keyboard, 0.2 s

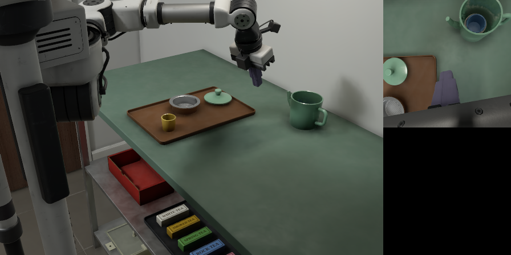R 187 486 1109, 27 93 27, 70 0 -72, 0. Base. Camera 628, 0 50 87, 100 -1 0

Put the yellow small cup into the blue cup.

> a45 f1 s4 i1 q3 l1
